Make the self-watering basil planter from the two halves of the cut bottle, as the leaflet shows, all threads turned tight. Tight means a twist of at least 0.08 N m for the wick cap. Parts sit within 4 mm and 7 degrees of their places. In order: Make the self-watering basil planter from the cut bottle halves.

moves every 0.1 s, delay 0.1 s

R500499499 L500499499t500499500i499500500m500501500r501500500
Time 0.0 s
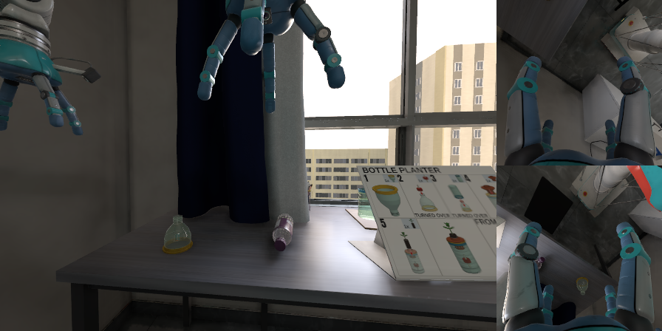C502 R504477292500600500402500521126t500427623i572500623m500572623r428500623e571434266 L402480318500600500598500479126t500573623i573500623m500427623r427500623e366443257 E513501

L502501502t500491500i491500500m500509500r509500500
L505505507t500488500i488500500m500512500r512500500
L509510514t500489500i489500500m500511500r511500500
L512515519t500492500i489500500m500511500r511500500
L516518524t500494500i489500500m500511500r511500500
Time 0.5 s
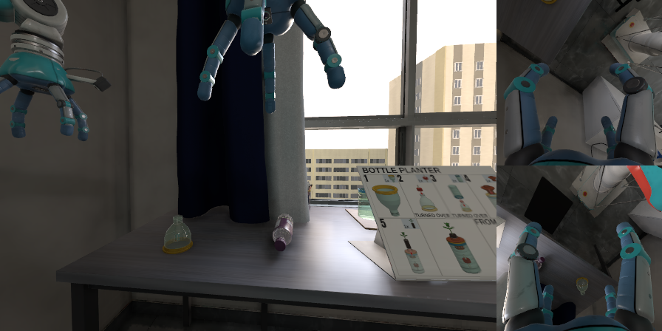C502 R504477292500600500402500521126t500427623i572500623m500572623r428500623e571435266 L405484322500600499598500480108t500561623i561500623m500439623r439500623e369441259 E513501

L518521528t500495500i489500500m500511500r511500500
L519523529t500495500i489500500m500511500r511500500
L520523529t500494500i489500500m500511500r511500500
L520523530t500492500i489500500m500511500r511500500
L519523530t500492500i489500500m500511500r511500500
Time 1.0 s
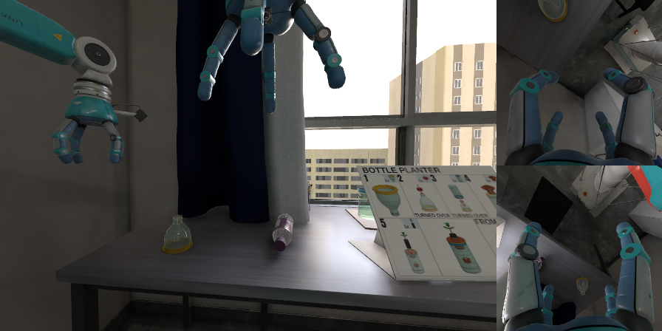C502 R504477292500600500402500521126t500427623i572500623m500572623r428500623e571435266 L416498340500600499598500480080t500551624i543500624m500457624r457500624e382438277 E513501

L519523530t500491500i495500500m500505500r505500500
L519522529t500492500i495500500m500505500r505500500
L519522529t500493500i499500500m500501500r501500500
L520523530t500493499i485500497m500515497r515500497
L519523530t500496500i499500500m500501500r501500500
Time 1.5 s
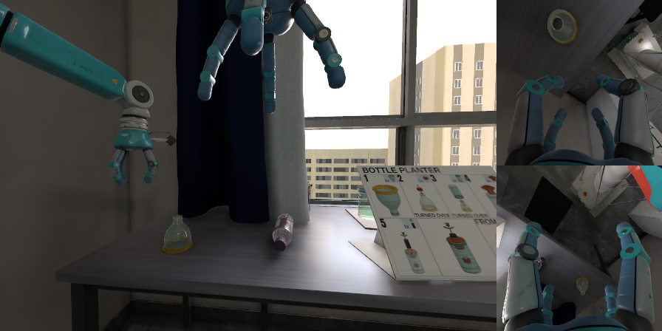C502 R504477292500600500402500521126t500427623i572500623m500572623r428500623e571435266 L426510355500600499598500480063t500540624i537500624m500463624r463500624e394443289 E513501

L519523530t500492499i490500498m500510498r510500498
L519523529t500499500i505500501m500495501r495500501
L519524529
L517523527i506500501m500494501r494500501
L514521523502500500500t500501500
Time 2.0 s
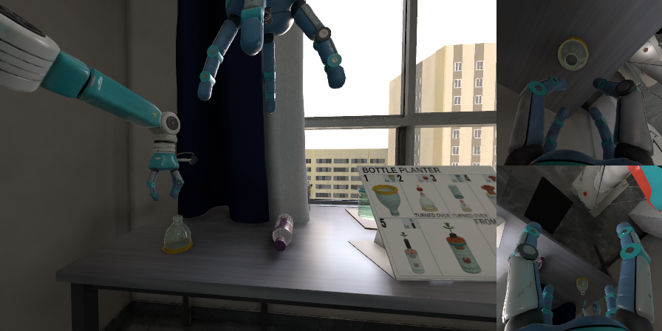C502 R504477292500600500402500521126t500427623i572500623m500572623r428500623e571434266 L437525374500600499598500479056t500536623i534500623m500466623r466500623e417461305 E513501

L510516516504500500500
L507512509505500500500
L503507504
hold
L500499500
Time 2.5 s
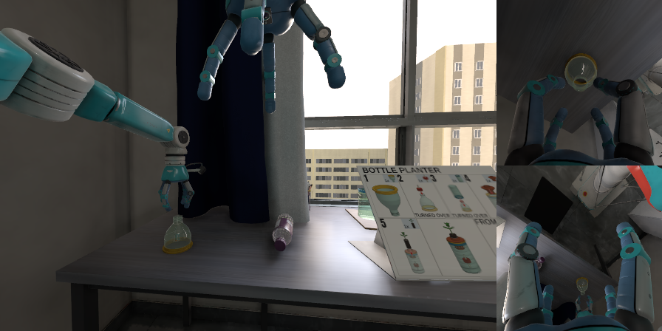C502 R504477292500600500402500521126t500427623i572500623m500572623r428500623e571434266 L441531379500600504598501480058t500536623i535500623m500465623r465500623e422467307 E513501

hold
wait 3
L500497499
hold
L499497499
hold
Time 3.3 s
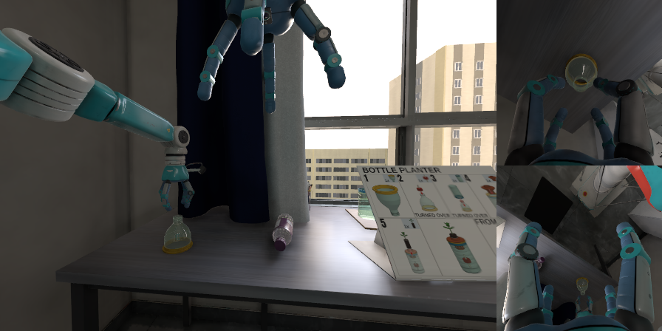C502 R504477292500600500402500521126t500427623i572500623m500572623r428500623e571435266 L441531379500600504598501479058t500536623i535500623m500465623r465500623e422467307 E513501

hold
L501505499499500500500t500495500i495500500m500505500r505500500
L501512499498500500500
L502519499498500500500i495500500m500505500r505500500
L501521500498500500500t500495500i494500500m500506500r506500500
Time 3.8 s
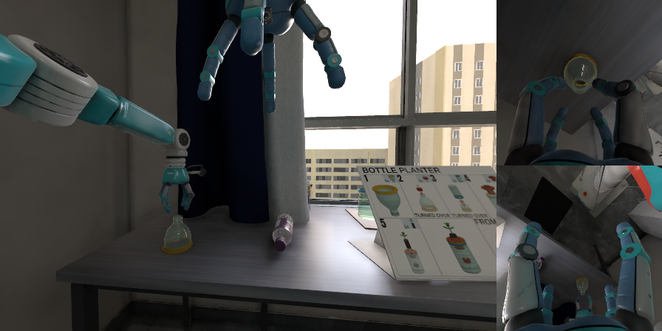C502 R504477292500600500402500521126t500427623i572500623m500572623r428500623e571435266 L441534379500600503598501479051t500532623i533500623m500467623r468500623e424470308 E513501

L501519500t500495500i495500500m500505500r505500500
L500513499i495500500m500505500r505500500
L500506499501500500500t500495500i494500500m500506500r506500500
Lt500495500i494500500m500506500r506500500
Li494500500m500506500r506500500
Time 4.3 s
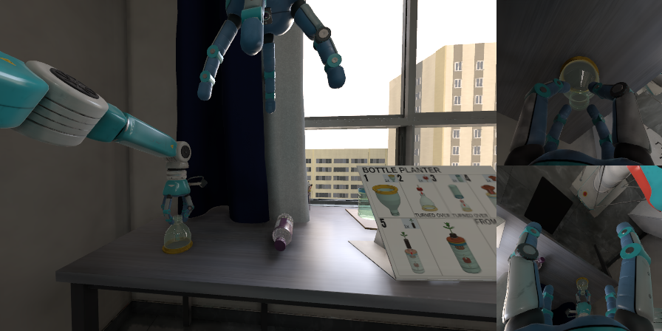C502 R504477292500600500402500521126t500427623i572500623m500572623r428500623e571434266 L441543379500600501598500479038t500526623i526500623m500474623r474500623e427477308 E513501

Lt500495500i494500500m500506500r506500500
Lt500495500i494500500m500506500r506500500
Li494500500m500506500r506500500
Lt500495500i499500499m500506499r501500499
Lt500499499i495500498m500504498r504500498
